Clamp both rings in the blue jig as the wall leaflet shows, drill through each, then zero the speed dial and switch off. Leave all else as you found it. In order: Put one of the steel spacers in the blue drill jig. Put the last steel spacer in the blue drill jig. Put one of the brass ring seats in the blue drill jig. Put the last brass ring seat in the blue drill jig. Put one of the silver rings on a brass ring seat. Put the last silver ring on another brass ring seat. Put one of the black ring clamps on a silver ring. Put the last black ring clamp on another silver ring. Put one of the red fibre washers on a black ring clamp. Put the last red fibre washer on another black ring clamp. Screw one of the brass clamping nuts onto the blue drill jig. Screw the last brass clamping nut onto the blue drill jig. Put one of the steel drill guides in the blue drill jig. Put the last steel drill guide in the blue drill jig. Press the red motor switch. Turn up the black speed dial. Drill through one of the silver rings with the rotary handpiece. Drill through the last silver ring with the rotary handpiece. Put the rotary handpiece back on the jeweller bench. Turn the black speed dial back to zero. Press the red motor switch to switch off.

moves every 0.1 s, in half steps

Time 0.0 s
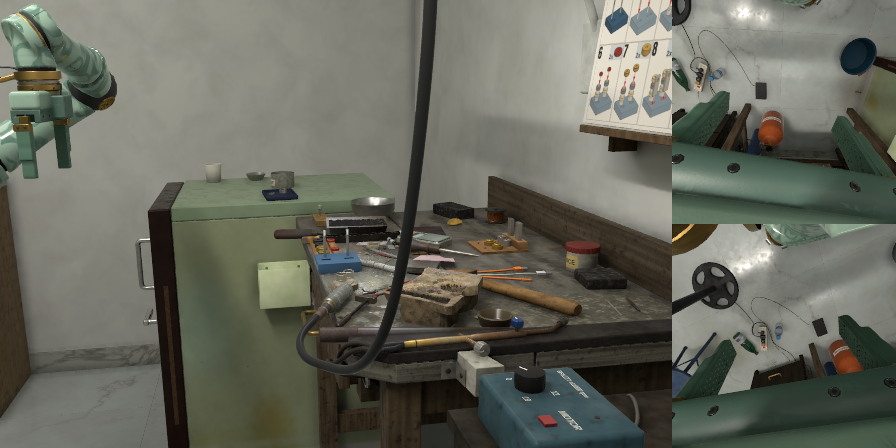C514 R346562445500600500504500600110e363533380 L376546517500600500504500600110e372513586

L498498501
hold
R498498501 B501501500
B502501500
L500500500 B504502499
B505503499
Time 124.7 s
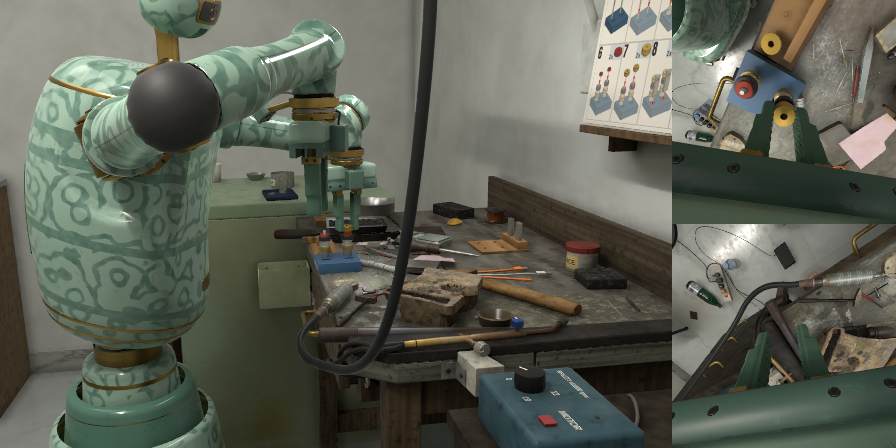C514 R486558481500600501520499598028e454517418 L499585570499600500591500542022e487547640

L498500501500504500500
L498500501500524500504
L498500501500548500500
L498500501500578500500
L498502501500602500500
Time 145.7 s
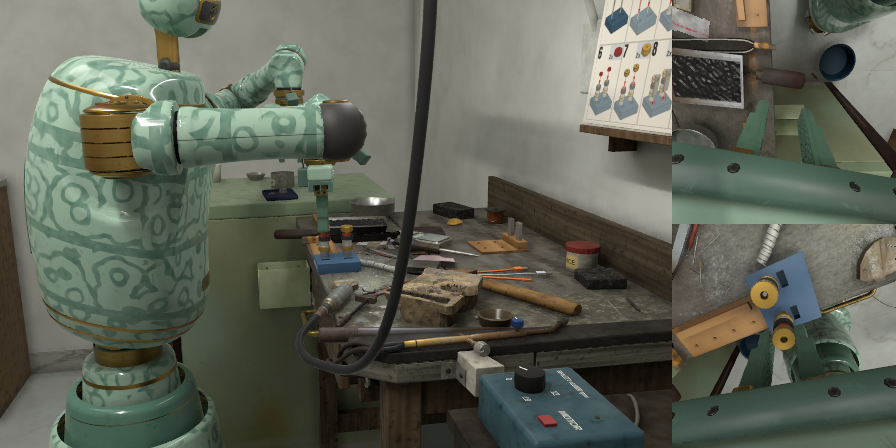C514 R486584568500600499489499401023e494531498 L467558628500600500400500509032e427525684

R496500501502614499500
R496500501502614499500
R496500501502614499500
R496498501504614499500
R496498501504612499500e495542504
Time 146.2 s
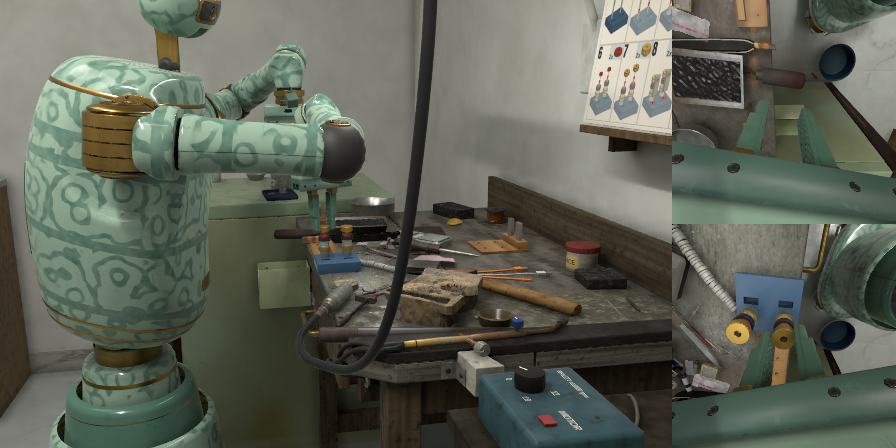C514 R486584568500600499407500464023e494539498 L467558628500600500400500509032e427525684

R496498499503610501500
R496500499503592501500
R496500499502564499500
R496500499500510500500
R496500499499458503510
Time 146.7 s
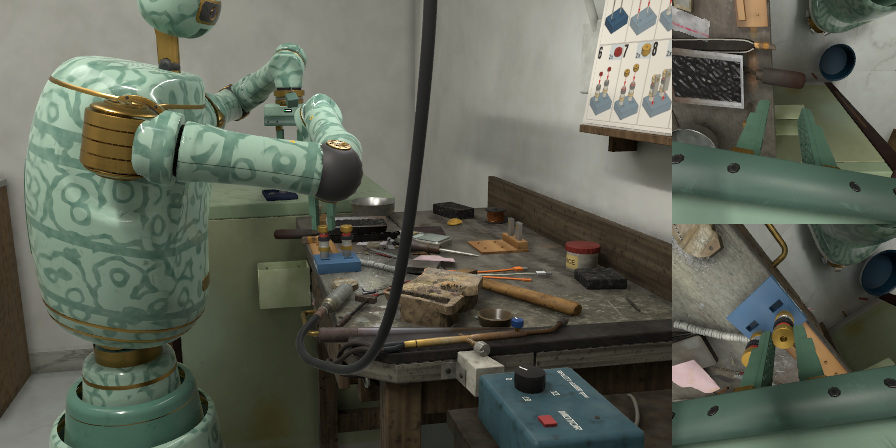C514 R486584569500600500404500529022e493546499 L467558628500600500400500509032e427526684

R496500499498418501500
R497500499498394501500
R500498500498386501500
R502498499498386501500
R499498498498386501500e502472495
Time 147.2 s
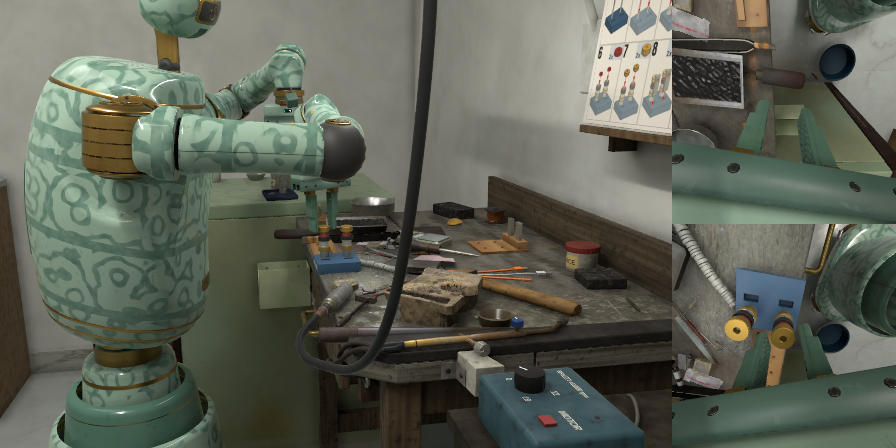C514 R486584569500600500421500439032e494537498 L467558628500600500400500509032e427526684

R499498498498388501500
R500498500498388501500
R500500500498386501500
R500500500499386503500
R499498498499388503500
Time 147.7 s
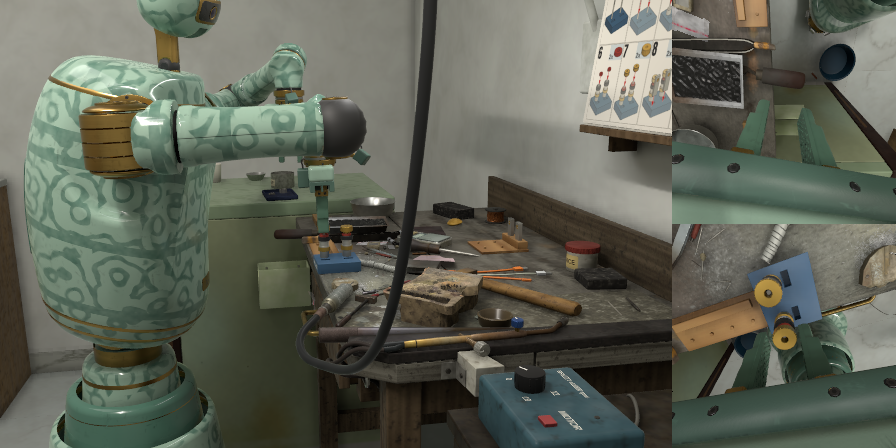C514 R486584569500600500517500402032e494528498 L467558628500600500400500509032e427525684

R499498498498388501500e499476498
R500498500498386501500
R500498500498386501500
R500498500498386501500
R500498500498388501500
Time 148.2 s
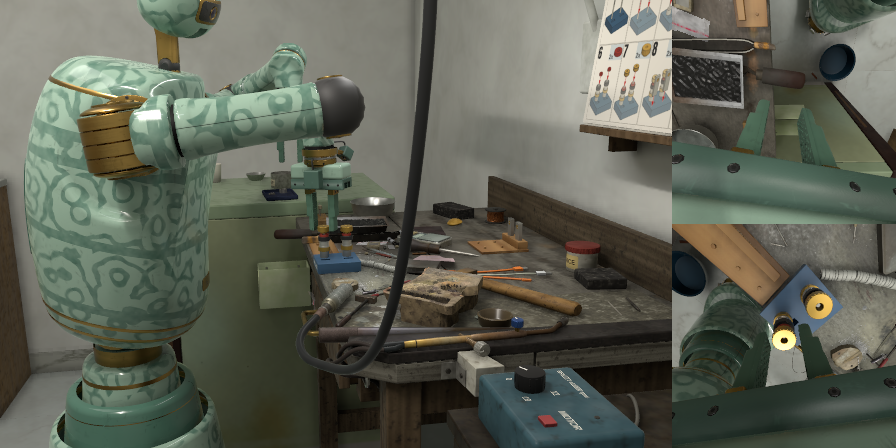C514 R486584569501600500595499470032e494521498 L467558628500600500400500509032e427526684

R499500498498388501500e497484499
R499500498499388503500
R500498500499386503500
R500498500498386501500
R500498500498386501500
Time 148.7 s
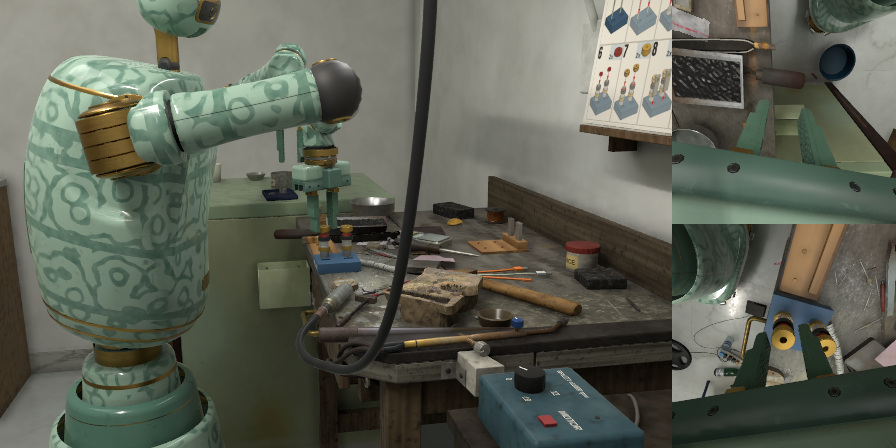C514 R486584569500600500572500570032e493515498 L467558628500600500400500509032e427525684

R499498498498386501500
R499498498498388501500e498490501
R500500500498386501500
R500500500498390501500
R498498501498408501500
